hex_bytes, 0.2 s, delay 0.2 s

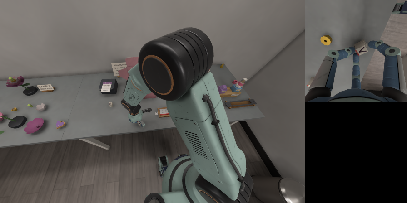R -102 669 266, 1 100 -1, -24 0 -97, 28, tips 0 -12 146, 37 21 147, -10 6 146. Base. Head -6 57. Camera 700, 0 84 54, 100 0 0

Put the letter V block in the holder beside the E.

800800800800800800DBD80081A8007E67F38008147F3800800800800800800
